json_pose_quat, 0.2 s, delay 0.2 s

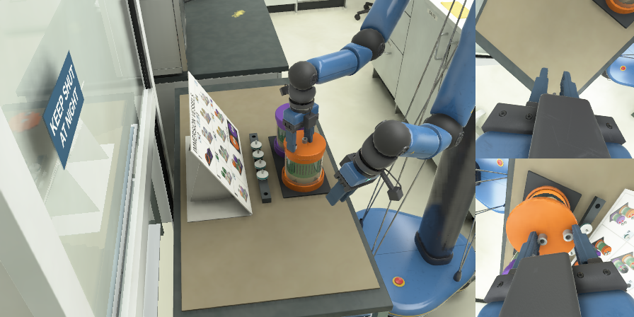R 519 150 170, 0 0 -100, 85 53 0, 58. L 487 435 220, 38 -20 -90, -84 -48 -25, 25. Base. Camera 765 1217 1026, -4 -77 -64, -99 10 -5
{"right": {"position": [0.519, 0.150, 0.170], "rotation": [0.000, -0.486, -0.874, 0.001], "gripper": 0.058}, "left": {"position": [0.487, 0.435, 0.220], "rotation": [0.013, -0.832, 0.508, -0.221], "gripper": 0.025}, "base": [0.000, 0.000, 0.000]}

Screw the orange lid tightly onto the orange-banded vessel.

{"right": {"position": [0.520, 0.145, 0.154], "rotation": [0.000, -0.572, -0.820, -0.001], "gripper": 0.048}, "left": {"position": [0.488, 0.436, 0.219], "rotation": [0.012, -0.833, 0.508, -0.220]}}
